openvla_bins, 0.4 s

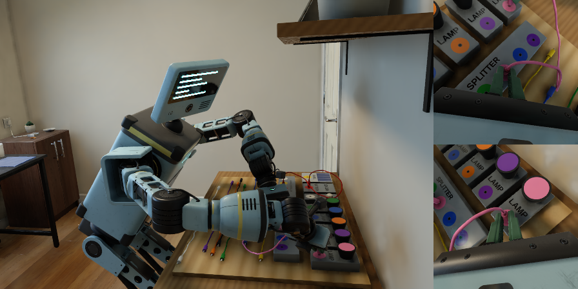R 290 295 1028, 48 57 67, 76 11 -64, 11. L 215 257 1203, 27 86 -44, -94 13 -31, 11. Base. Camera 631, -6 -97 -25

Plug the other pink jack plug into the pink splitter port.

128 128 128 128 128 128 0 128 139 134 128 128 128 0 128 128 128
